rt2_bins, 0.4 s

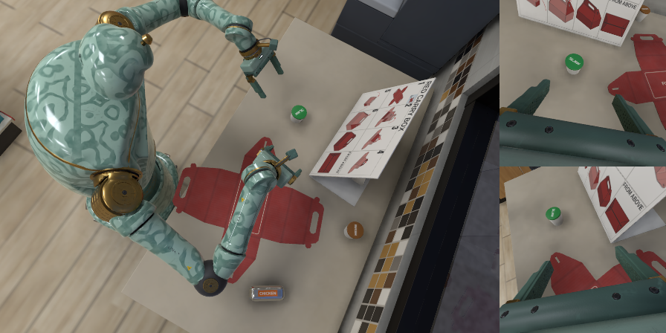R 563 -141 167, 54 45 -71, 65 -76 2, 103. L 568 140 159, 52 -46 -72, -65 -76 1, 104. Base. Camera 295 -476 1180, 15 30 -94, 98 -14 11

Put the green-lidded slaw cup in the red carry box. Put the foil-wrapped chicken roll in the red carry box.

0 90 69 123 97 136 122 16 146 124 119 128 127 100 14 128 128 128
